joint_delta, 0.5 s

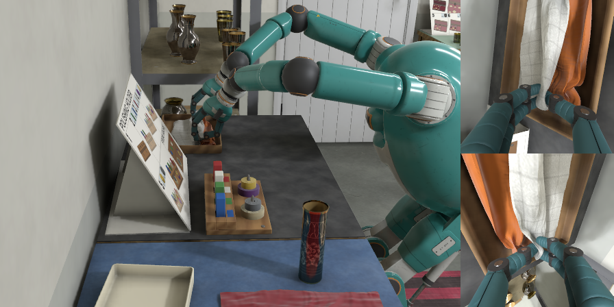R joints 134 56 -111 89 70 -59 65, 708 -198 46, 57 -19 -80, 82 17 55, 0, tips 0 -7 146, 12 6 148, -12 7 147. L joints 128 43 -98 84 -108 53 -92, 689 -2 44, 57 -17 -81, -82 -17 -54, 0, tips 0 14 143, 12 1 145, -12 1 145. Torso joints 344. Base. Camera 525 1621 661, 4 -92 -38, -100 -4 1

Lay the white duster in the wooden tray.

R500500500500501500499520t500486499i500513498m500512499 L500500500501500500501520t500506502i500480501m500479501
